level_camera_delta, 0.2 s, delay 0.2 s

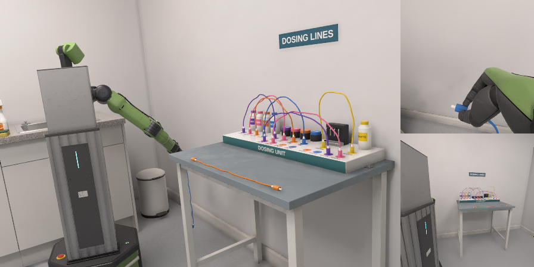R -194 659 2343, -25 80 54, 90 -1 44, 3, tips 16 32 125, 16 56 126, 7 45 64, -10 43 57. Base. Camera 1220, -2 19 98, 100 9 0

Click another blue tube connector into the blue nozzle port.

R500462499500500500497t501508498i501491497m500500500r500500500 B500500500
